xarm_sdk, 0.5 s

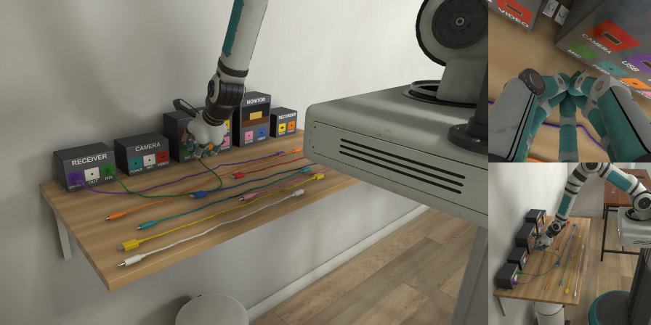R 678 66 973, 62 -5 -78, -31 -93 -19, 8, tips 0 -12 147, 7 -1 145, 3 10 149, -10 10 148, -11 -5 148. Base. Camera -161 588 1336, 71 -59 -38, -63 -77 1
arm.set_servo_cartesian([678.1, 65.8, 972.8, -166.4, -36.7, -26.8])
arm.set_gripper_position(45)
arm.move_thumb(0.0, -11.8, 146.6)
arm.move_index(7.4, -0.8, 145.3)
arm.move_middle(2.6, 10.2, 148.8)
arm.move_ring(-10.0, 10.2, 147.8)
arm.move_little(-10.5, -4.9, 147.6)
base.move(0.0, 0.0, 0.0)

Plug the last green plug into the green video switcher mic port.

arm.set_servo_cartesian([681.8, 65.9, 974.4, -167.4, -33.6, -12.3])
arm.set_gripper_position(0)
arm.move_thumb(0.0, -8.0, 144.7)
arm.move_index(6.5, 0.5, 144.5)
arm.move_middle(-2.8, 2.9, 144.0)
arm.move_ring(-6.2, 3.5, 144.6)
arm.move_little(-6.0, 0.1, 144.5)
base.move(0.1, 0.0, 0.0)
